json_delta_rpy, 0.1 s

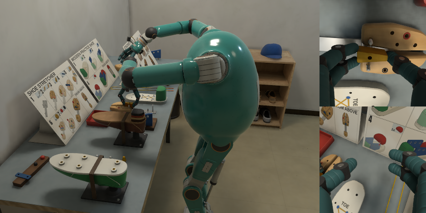R 522 -262 220, 67 38 -64, 49 -87 0, 47, tips 0 -33 145, 12 32 147, -12 32 146. L 441 -68 49, 8 3 -100, 100 4 8, 39, tips 0 28 145, 12 -28 146, -12 -27 146. Base. Camera 12 1361 834, 15 -86 -48, -98 -17 0

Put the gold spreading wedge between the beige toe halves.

{"left": {"position": {"x": 0.2, "y": -0.4, "z": -1.1}, "grip": 0.19}}
